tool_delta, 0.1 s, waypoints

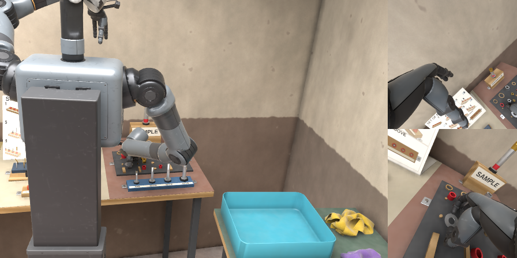R -229 875 1624, -12 99 -1, -8 0 100, 18, tips 18 21 108, 26 69 109, 6 44 75, -13 40 66. L -367 300 1663, 0 100 0, 11 0 -99, 96, tips 17 13 122, 29 -106 123, 6 -107 125, -18 -107 121. Camera 875, 3 38 92, 100 -9 0

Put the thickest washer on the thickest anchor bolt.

R500500500500500500498t500501500i500498500m500500499r500500500 L501499500
